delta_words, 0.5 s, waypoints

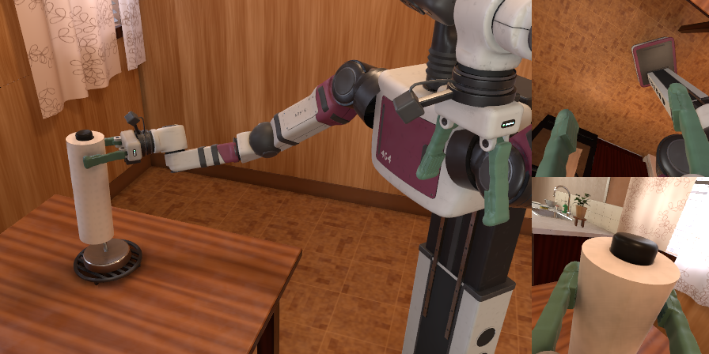R -432 569 1123, -91 -1 -40, -40 0 91, 81. L 230 327 540, 0 100 0, -41 0 91, 100. Camera 1652, 0 49 87, 100 1 0

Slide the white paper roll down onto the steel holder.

R down 51 tipaway 0 close 3 L left 1 up 1
